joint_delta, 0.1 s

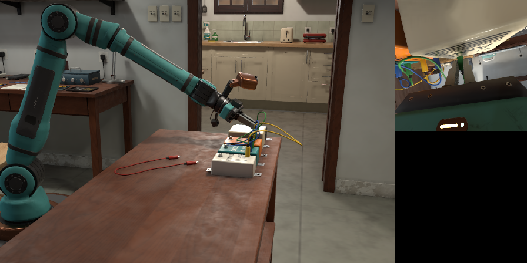R joints -40 14 108 -93 22 106, 768 493 84, 85 23 -48, -26 97 0, 13. Camera 1442 -791 452, -56 78 -26, 81 59 0

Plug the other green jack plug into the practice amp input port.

R501507500521498481487
